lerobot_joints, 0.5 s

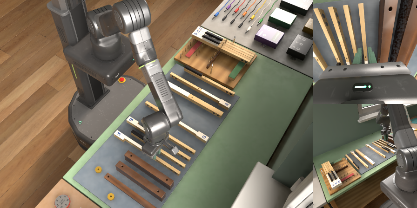R joints 25 55 69 0 55 -25, 571 -310 59, 0 0 -100, 1 -100 0, 17. Torso joints 405. Base. Camera 918 -766 1258, -33 45 -83, 81 59 -1
{"j1.pos": 24.9, "j2.pos": 55.4, "j3.pos": 69.5, "j4.pos": 0.0, "j5.pos": 55.0, "j6.pos": -25.4, "grip.pos": 16, "t1.pos": 404.7, "forward.pos": 0.0, "left.pos": 0.0, "turn_left.pos": 0.0}

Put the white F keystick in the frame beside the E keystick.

{"j1.pos": 24.9, "j2.pos": 56.7, "j3.pos": 69.6, "j4.pos": 0.0, "j5.pos": 53.5, "j6.pos": -25.4, "grip.pos": 16, "t1.pos": 404.8, "forward.pos": 0.0, "left.pos": 0.0, "turn_left.pos": 0.0}
